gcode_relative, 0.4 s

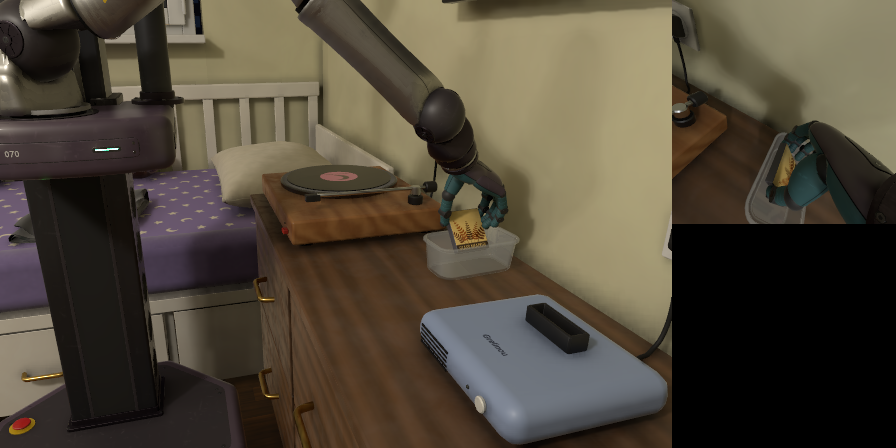R 167 655 94, -31 -2 -95, -9 100 0, 59, tips 15 11 124, 21 85 125, 4 85 125, -12 77 122, -27 80 109. Camera 936 201 387, -91 26 -33, 28 96 0

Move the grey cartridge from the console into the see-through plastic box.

G91 G1 X-2.4 Y-0.1 Z-24.9 A0.3 B-3.5 C0.0 S44.4
